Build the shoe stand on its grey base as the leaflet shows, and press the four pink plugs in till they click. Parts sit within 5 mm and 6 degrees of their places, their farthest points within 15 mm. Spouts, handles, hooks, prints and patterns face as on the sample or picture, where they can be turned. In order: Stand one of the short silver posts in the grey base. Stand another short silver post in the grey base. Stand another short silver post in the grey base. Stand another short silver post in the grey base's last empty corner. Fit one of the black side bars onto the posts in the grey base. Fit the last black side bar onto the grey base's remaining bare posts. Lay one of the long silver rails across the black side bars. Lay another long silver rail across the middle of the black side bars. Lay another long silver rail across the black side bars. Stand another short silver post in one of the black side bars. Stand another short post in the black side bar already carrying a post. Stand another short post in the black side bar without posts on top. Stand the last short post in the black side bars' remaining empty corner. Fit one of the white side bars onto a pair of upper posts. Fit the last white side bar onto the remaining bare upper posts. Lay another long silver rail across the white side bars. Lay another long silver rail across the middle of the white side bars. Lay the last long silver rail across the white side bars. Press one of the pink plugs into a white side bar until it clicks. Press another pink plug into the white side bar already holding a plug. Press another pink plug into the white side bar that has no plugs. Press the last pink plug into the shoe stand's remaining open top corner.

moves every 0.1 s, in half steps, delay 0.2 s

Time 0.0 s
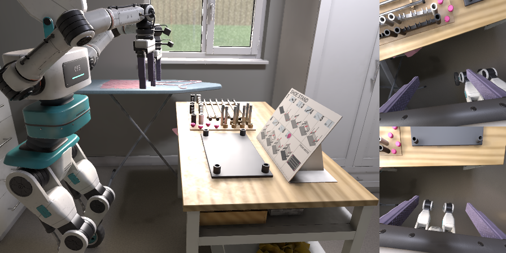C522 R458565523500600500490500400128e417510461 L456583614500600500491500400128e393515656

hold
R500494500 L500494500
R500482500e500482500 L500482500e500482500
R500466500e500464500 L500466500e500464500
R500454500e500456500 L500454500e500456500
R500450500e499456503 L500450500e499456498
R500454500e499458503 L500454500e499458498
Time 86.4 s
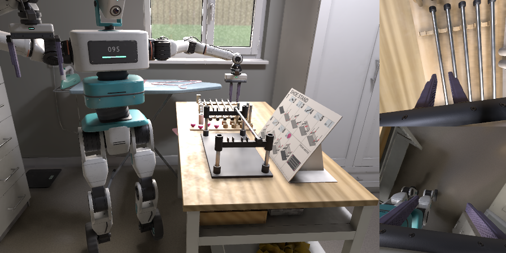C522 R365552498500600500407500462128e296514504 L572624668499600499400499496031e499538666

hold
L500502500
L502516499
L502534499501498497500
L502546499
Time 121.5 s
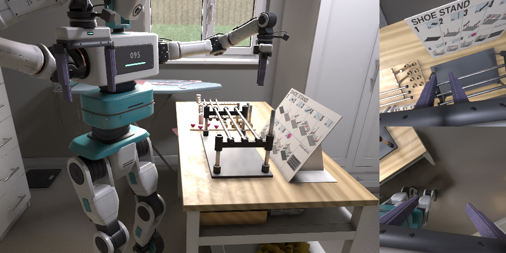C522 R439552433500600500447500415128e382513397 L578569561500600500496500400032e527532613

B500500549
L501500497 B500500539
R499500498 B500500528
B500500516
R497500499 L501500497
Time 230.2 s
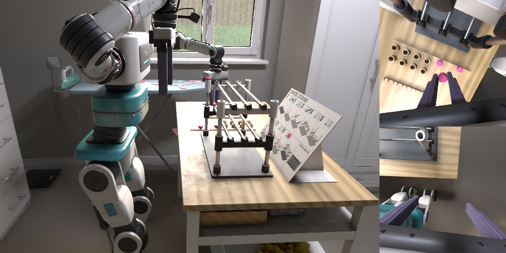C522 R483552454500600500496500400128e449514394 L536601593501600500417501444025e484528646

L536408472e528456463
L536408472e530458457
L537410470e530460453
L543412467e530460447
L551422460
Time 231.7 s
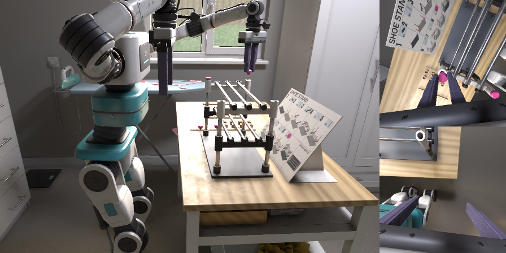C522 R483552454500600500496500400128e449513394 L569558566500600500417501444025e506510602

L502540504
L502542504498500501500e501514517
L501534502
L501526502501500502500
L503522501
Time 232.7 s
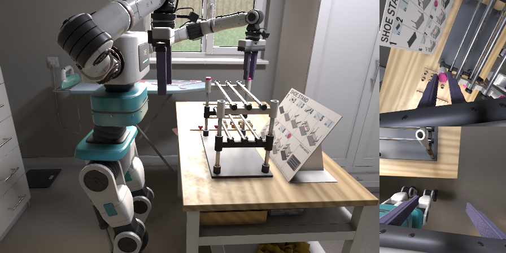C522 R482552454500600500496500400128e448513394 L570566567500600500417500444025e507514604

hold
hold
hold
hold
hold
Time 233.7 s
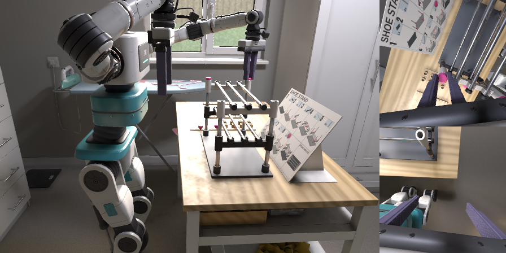C522 R482552454500600500496500400128e448514394 L570567567500600500417500444025e507514605

hold
L498500501
hold
hold
L500496500
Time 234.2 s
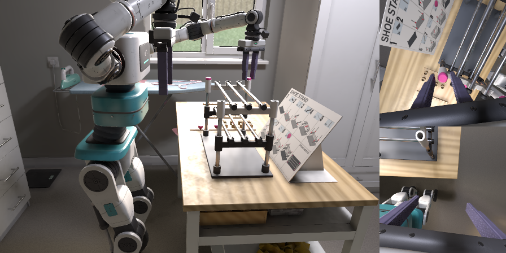C522 R483552454500600500496500400128e449513394 L569566567500600500417500444046e507514606

L496478506
L490464517499500498500
L474476543e478484552
L457500565497500499500e466496585
L448528569
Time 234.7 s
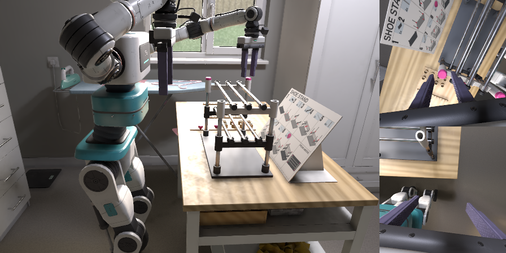C522 R483552454500600500496500400128e449513394 L568561570501600500417500444046e504512611

L445548561497500499500
L446564548497500499500
L447572539
L446576531498500501500
L443578523e456530555
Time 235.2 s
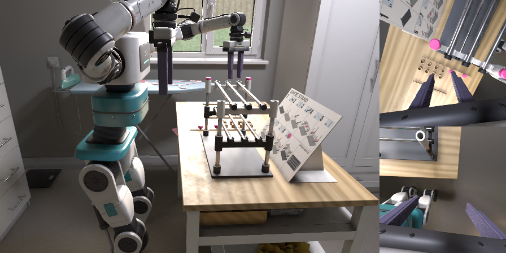C522 R483552454500600500496500400128e449514394 L553573587503600498417501444046e492519636

L442578517497500499500
L443578513
L443578508498500501500
L442580502498500501500
L443580497
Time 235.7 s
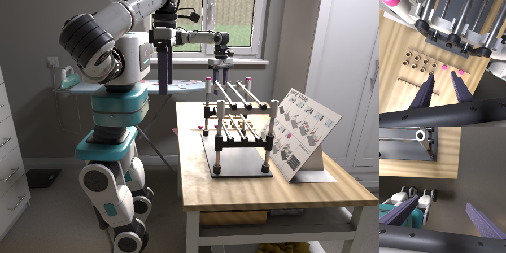C522 R483552454500600500496500400128e449514394 L538595592504600496417501444046e481529649

L444580495497500499500
L447580492e476522516
L452574487e490514506
L463558489e494516507
L473540492e493516503
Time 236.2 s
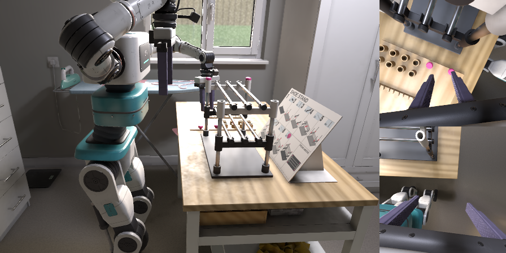C522 R483552454500600500496500400128e449514394 L522617591504600494417500444046e474536653

L485522495498500501500e498508501
L496506500
hold
hold
L501524502
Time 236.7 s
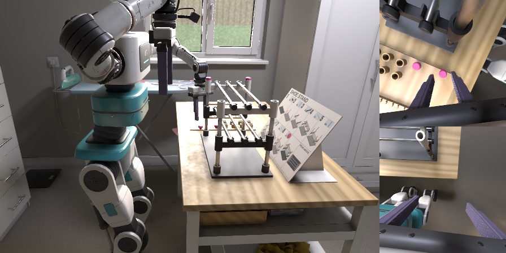C522 R483552454500600500496500400128e449513394 L517625589504600493417500444046e473538654

L501550502502500499500
L500552500
L500540500500500500460
L500524500500500500460
L500510500500500500460
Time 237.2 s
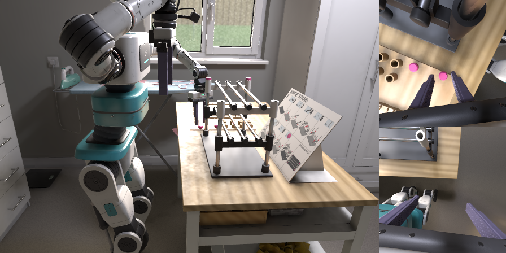C522 R483552454500600500496500400128e449513394 L517634589504600494417500444046e476541652

hold
hold
L500498500500500500475
hold
L500500500
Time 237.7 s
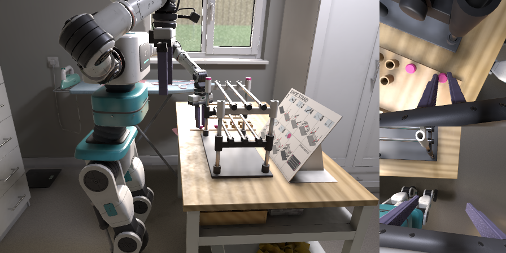C522 R483552454500600500496500400128e449513394 L517636589504600494417500444025e476542652

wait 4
L500474500
L500444500
L502420495
Re500500500 L504406490e495466504
L505400487e500462500
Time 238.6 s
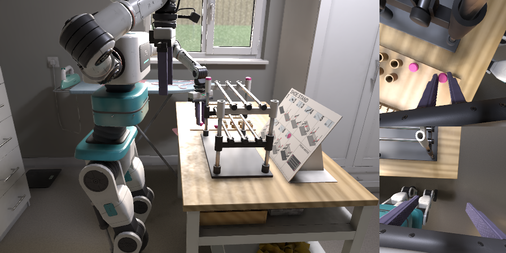C522 R483552454500600500496500400128e449513394 L517628589504600494417500444025e474539654

L504398483e505462496
L505398481
L507398480
L507400480
L507400480
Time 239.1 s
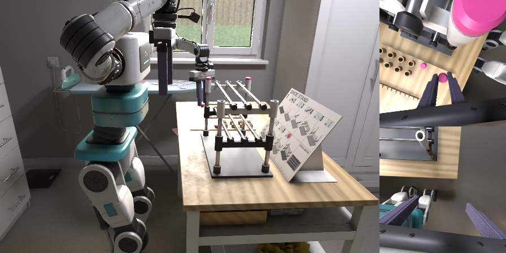C522 R483552454500600500496500400128e449514394 L518599585504600494417500444025e475528652

L507400480500500500500
L509400479e517454478
L510400477e519450473
L510402472e523452467
L514410460e529452456
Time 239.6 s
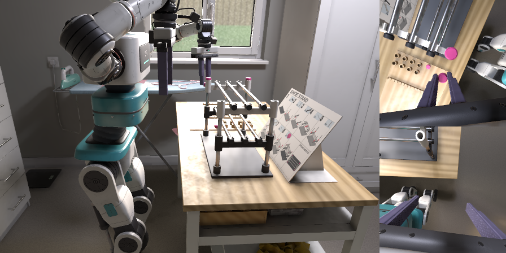C522 R483552454500600500496500400128e449513394 L521571579504600494417500444025e480517646

L522422443
L530448425
L535474410
L536494403
L538506402e542482418
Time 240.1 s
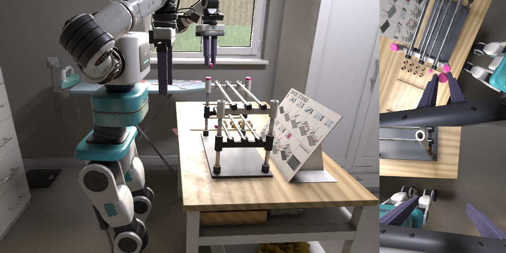C522 R483552454500600500496500400128e449514394 L526550564504600495417500444025e492505628

L538512402e537486416
L536514403e533494413
L536516403e530500410
L539516404e525504408
L538520407e519508408
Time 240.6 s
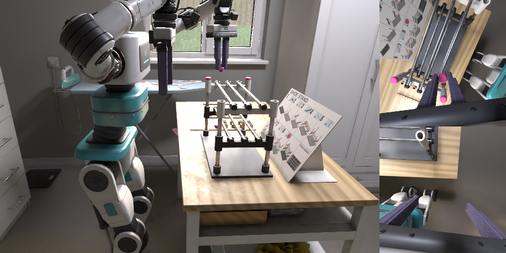C522 R483552454500600500496500400128e449513394 L536552536504600495417500444025e502502603

L533522413
L528520430
L519516451
L510510477
L504504494
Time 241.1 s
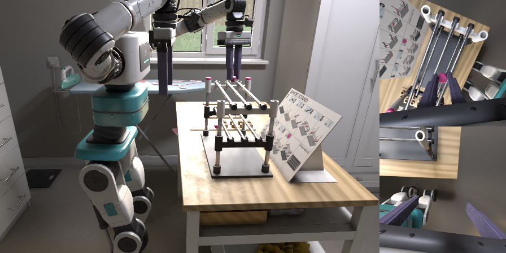C522 R483552454500600500496500400128e449513394 L544557513504600495417500444025e506505580

hold
hold
B500500499
B499500490
B496500474
